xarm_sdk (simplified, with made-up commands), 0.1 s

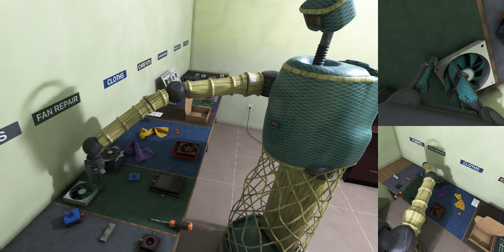R 1023 -264 39, 8 1 -100, 98 16 8, 28. Base. Camera 941 659 858, -36 -80 -48, -92 38 6
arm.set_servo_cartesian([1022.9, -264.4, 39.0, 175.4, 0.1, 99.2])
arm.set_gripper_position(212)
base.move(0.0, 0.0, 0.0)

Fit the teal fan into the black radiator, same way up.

arm.set_servo_cartesian([1023.3, -264.8, 54.3, 175.7, 0.1, 99.2])
arm.set_gripper_position(0)
